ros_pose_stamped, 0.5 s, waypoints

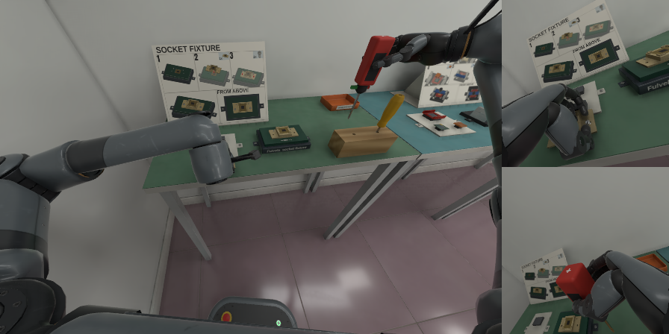R 662 -284 272, -8 90 -44, 100 7 -3, 36, tips 18 19 124, 26 71 125, 6 71 124, -15 71 121. L 511 102 12, 30 -14 -94, -87 -44 -22, 7, tips 18 -30 108, 25 -63 109, 6 -44 75, -13 -40 67. Base. Camera 131 5 401, 69 5 -73, 7 -100 0
right_pose: {position: {x: 0.6616, y: -0.2844, z: 0.2716}, orientation: {x: -0.585, y: -0.614, z: -0.351, w: 0.396}}
right_gripper: {position: 0.0358}
right_thumb: {thumb_x: 0.0182, thumb_y: 0.0187, thumb_z: 0.1235}
right_index: {index_x: 0.0257, index_y: 0.0709, index_z: 0.1246}
right_middle: {middle_x: 0.0056, middle_y: 0.0711, middle_z: 0.1241}
right_ring: {ring_x: -0.0147, ring_y: 0.0712, ring_z: 0.1212}
left_pose: {position: {x: 0.5105, y: 0.1020, z: 0.0120}, orientation: {x: -0.833, y: 0.527, z: -0.167, w: 0.024}}
left_gripper: {position: 0.0067}
left_thumb: {thumb_x: 0.0176, thumb_y: -0.0300, thumb_z: 0.1076}
left_index: {index_x: 0.0254, index_y: -0.0627, index_z: 0.1094}
left_middle: {middle_x: 0.0056, middle_y: -0.0438, middle_z: 0.0749}
left_ring: {ring_x: -0.0131, ring_y: -0.0400, ring_z: 0.0668}
base: {forward: 0.0000, left: 0.0000, turn_left: 0.000}

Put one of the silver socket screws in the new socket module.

right_pose: {position: {x: 0.6607, y: -0.2836, z: 0.2731}, orientation: {x: -0.584, y: -0.613, z: -0.353, w: 0.398}}
right_gripper: {position: 0.0210}
right_thumb: {thumb_x: 0.0217, thumb_y: 0.0537, thumb_z: 0.1126}
right_index: {index_x: 0.0238, index_y: 0.0517, index_z: 0.1185}
right_middle: {middle_x: 0.0056, middle_y: 0.0590, middle_z: 0.1194}
right_ring: {ring_x: -0.0147, ring_y: 0.0678, ring_z: 0.1206}
left_pose: {position: {x: 0.5109, y: 0.1024, z: 0.0130}, orientation: {x: -0.833, y: 0.527, z: -0.167, w: 0.024}}
left_gripper: {position: 0.0000}
left_thumb: {thumb_x: 0.0176, thumb_y: -0.0370, thumb_z: 0.1076}
left_index: {index_x: 0.0249, index_y: -0.0518, index_z: 0.1094}
left_middle: {middle_x: 0.0056, middle_y: -0.0435, middle_z: 0.0742}
left_ring: {ring_x: -0.0134, ring_y: -0.0407, ring_z: 0.0661}
base: {forward: 0.0002, left: 0.0000, turn_left: 0.000}
